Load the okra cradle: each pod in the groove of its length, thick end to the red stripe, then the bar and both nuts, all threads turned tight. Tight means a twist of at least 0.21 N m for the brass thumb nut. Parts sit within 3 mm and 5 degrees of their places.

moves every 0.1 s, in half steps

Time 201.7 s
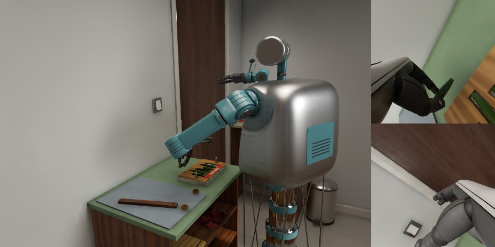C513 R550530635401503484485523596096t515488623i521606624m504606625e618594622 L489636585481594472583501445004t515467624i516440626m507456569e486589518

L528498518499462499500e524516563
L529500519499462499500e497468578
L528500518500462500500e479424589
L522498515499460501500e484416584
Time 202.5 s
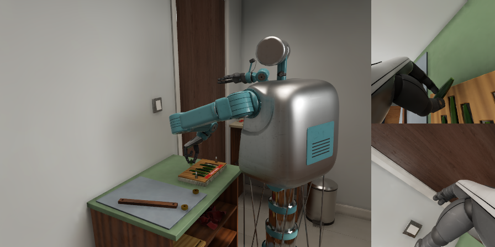C513 R550530635401503484485523596096t515488623i521606624m504606625e618594623 L501636592498594465600501499004t515467624i516440626m507456569e488572548

L529500516500462500500e526480547
L529500516500462497500e526484542
L529500516500462497500e526484539
L529500516500462500500e526482539
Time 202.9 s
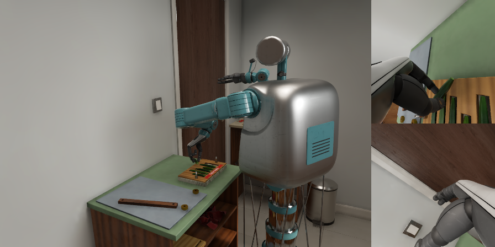C513 R550530635401503484485523596096t515488623i521606624m504606625e618594622 L508636595509594466596500526004t515467624i516440626m507456569e494568557

L531500515500462500500e527482537
L532500516500462500500e529480536
L532500516500462500500e530478535
L533502518500460500500e532482533
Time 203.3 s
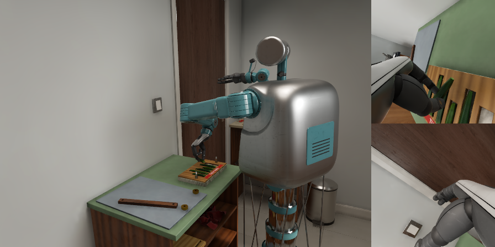C513 R550530635401503484485523596096t515488623i521606624m504606625e618594623 L514636598516594469587501549004t515467624i516440626m507456569e500564565

L535502519500460500500e533484532
L538502519500462500500e535490528
L541502519501464499500e533494526
L543504519501464499500e533500523
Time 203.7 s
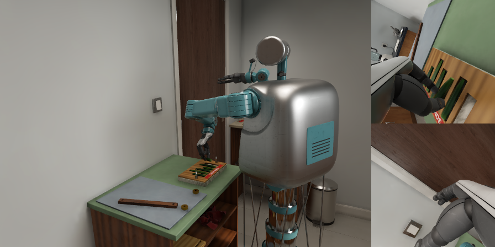C513 R550530635401503483485523596096t515488623i521606624m504606625e618594622 L523637603525594476567501574004t515467624i516440626m507456569e507562571

L542506521500466500500e533508518
L535506519500474500500e531512515
L528506515500482500500
L515504507500490500500
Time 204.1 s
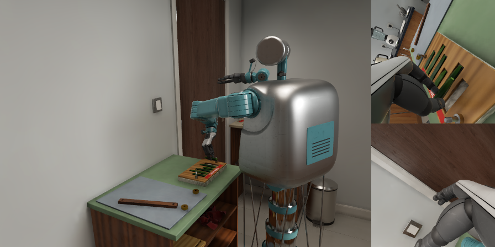C513 R550530635401503483485523596096t515488623i521606624m504606625e618594622 L530638607529594481554501584004t515467624i516440626m507456569e514564575

hold
L500500500
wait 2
L500506500500498500500
L500516500500492500500
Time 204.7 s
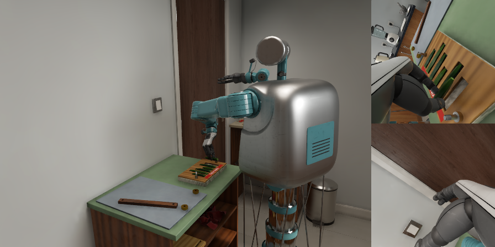C513 R550530635401503483485523596096t515488623i521606624m504606625e618594622 L531638607529594481553501585004t515467624i516440626m507456569e514565575

L501524501501492499500
L501526501501494499500
L500520500
L500514500
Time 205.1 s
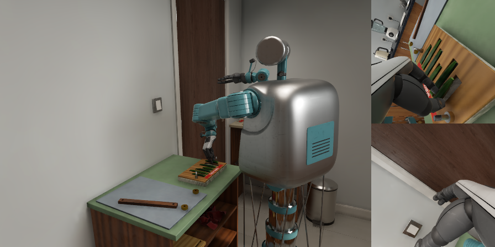C513 R550530635401503483485523596096t515488623i521606624m504606625e618594622 L531643607530594483548500587004t515467624i516440626m507456569e516568575

L499508501
hold
L500502500
hold
hold
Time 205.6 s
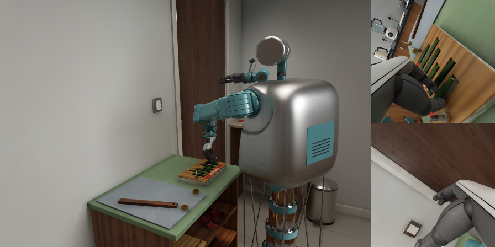C513 R550530635401503483485523596096t515488623i521606624m504606625e618594622 L531644607530594483549500587004t515467624i516440626m507456569e516569575

hold
L499500499500506500500
L499500499499510501500
L499500499499508501500
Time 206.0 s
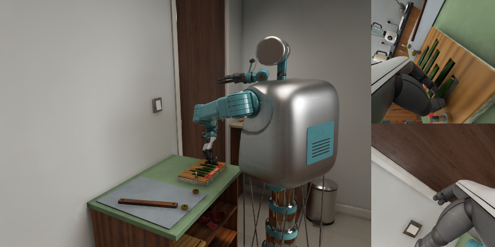C513 R550530635401503483485523596096t515488623i521606624m504606625e618594622 L531644607529594481552501585004t515467624i516440626m507456569e517568575

L500500500500504500500
hold
hold
Lt501498500i500502500
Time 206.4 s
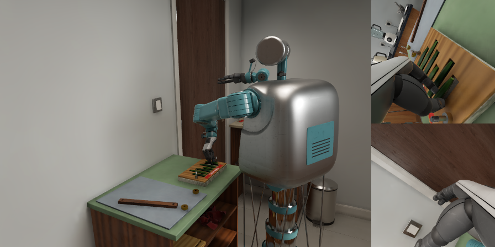C513 R550530635401503483485523596096t515488623i521606624m504606625e618594622 L531644607529594481553501585004t515467624i516440626m507456569e517568575

Lt500501500i500501500
Li500499500
Lt500502500i500498500
Lt500502500i500497500
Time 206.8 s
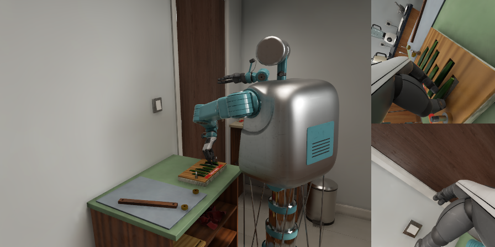C513 R550530635401503483485523596096t515488623i521606624m504606625e618594622 L531644607529594481553501585007t515469625i516438626m507456569e517568575

hold
Lm500500502
hold
L500496500
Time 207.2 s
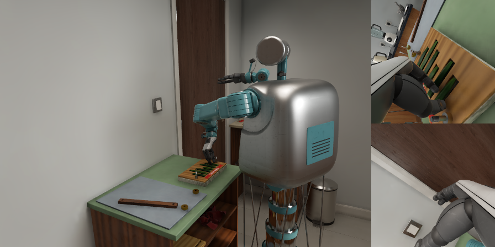C513 R550530635401503483485523596096t515488623i521606624m504606625e618594622 L531644607529594481553501585009t515470625i516436626m507456571e517568575

L500490500m499500502
L500482500i499500500m499500502
L500472500
L500466500m500500502
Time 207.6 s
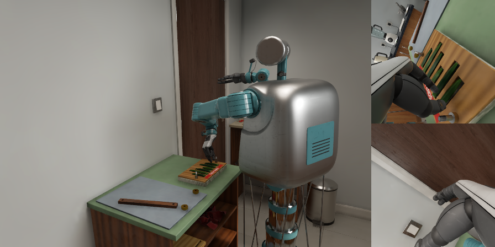C513 R550530635401503483485523596096t515488623i521606624m504606625e618594622 L530641607529594481553500585009t515470625i515436626m506456572e515566575

L500466500
L500474500
hold
hold
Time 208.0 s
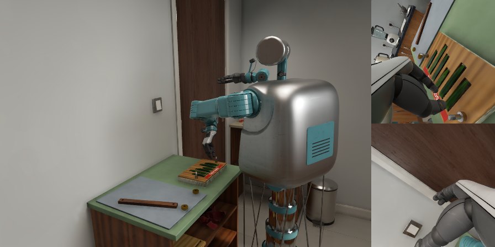C513 R550530635401503483485523596096t515488623i521606624m504606625e618594622 L531636607529594481553500585009t515470625i515436626m506456574e513563574

hold
L479494501t500504500i500496500
L455488499501498501500t500510500i500490500
L426486498504498504500t500511500i500489500e466478485
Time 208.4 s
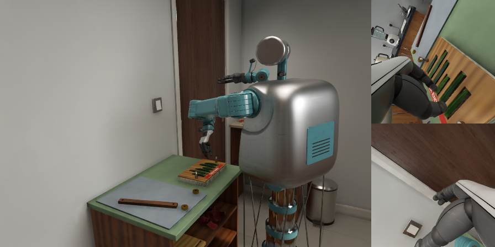C513 R550530635401503483485523596096t515488623i521606624m504606625e618594622 L524634607529594482553500585019t515476625i515430626m506456574e511562573

L410488495504496507500e464478482
L398490492504494510500e461482476
L393494486507494513500t500501500e457486472
L392494482508494514500e454484466
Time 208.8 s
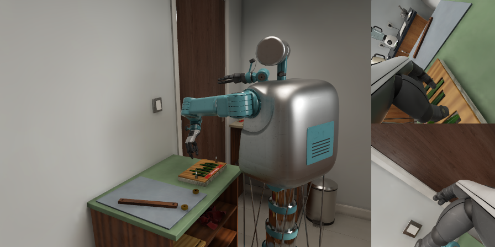C513 R550530635401503483485523596096t515488623i521606624m504606625e618594623 L505633605523596486550501587027t515482625i515425626m506456574e502558569

L393494475508492514500e454484463
L396498466510492516500e452484458
L399498461509492519500
L404500451509492519500
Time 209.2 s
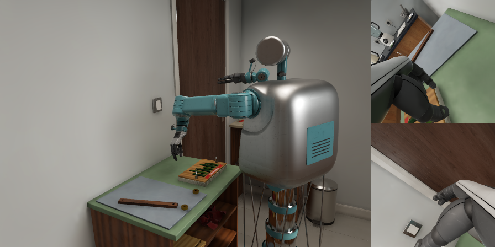C513 R550530635401503483485523596096t515488623i521606624m504606625e618594623 L480632598511599495544500590027t515482625i515425626m506456574e492555560

L407500442509490519500
L414500433508490520500
L424500423508490520500e454482428
L433502415508490520500e457480420
